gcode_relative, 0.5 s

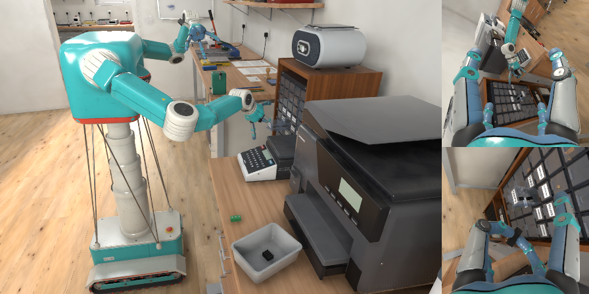R 617 -160 114, 57 51 -64, 66 -75 -1, 10, tips 0 -12 110, 79 0 120, 0 11 110, -83 0 119. L 399 89 393, 16 -88 -44, -97 -6 -22, 126, tips 0 73 123, 73 0 123, 0 -73 123, -73 0 123. Camera 267 -1252 578, 14 88 -46, 99 -16 0

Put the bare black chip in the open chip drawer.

T1 G91 G1 X34.3 Y26.3 Z-10.9 A0.4 B-1.0 C2.4 S0.0
T1 M100 (thumb) 0.0 -1.8 1.4
T1 M100 (index) -1.1 0.0 0.6
T1 M100 (middle) 0.0 2.6 2.0
